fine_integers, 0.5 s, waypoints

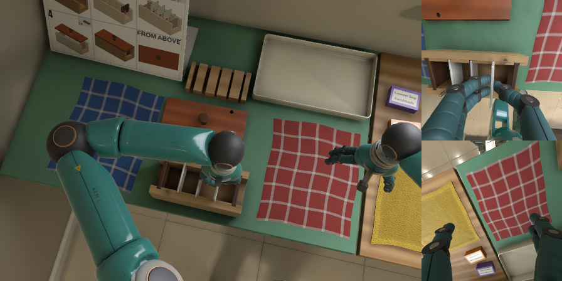R 506 -12 166, 0 0 -100, 0 100 0, 126, tips 0 -75 146, 12 74 147, -12 74 147. L 326 270 130, -5 3 -100, 30 -95 -4, 0, tips 0 9 145, 12 -8 146, -12 -7 147. Base. Camera 129 166 1121, 26 17 -95, 51 -86 -1
50646,-1189,16627,-13,-31415,0,12610,0,-7490,14558,1151,7364,14674,-1152,7364,14674,32625,26958,13030,-30679,-4661,681,0,0,896,14513,1152,-783,14626,-1151,-749,14657,0,0,0

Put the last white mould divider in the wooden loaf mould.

50657,-1186,16591,-15,-31414,1,12610,0,-7487,14560,1152,7360,14675,-1151,7360,14675,32475,26915,12291,-30665,-4668,253,0,0,-625,13800,1152,290,14125,-1151,439,14118,-5,7,1
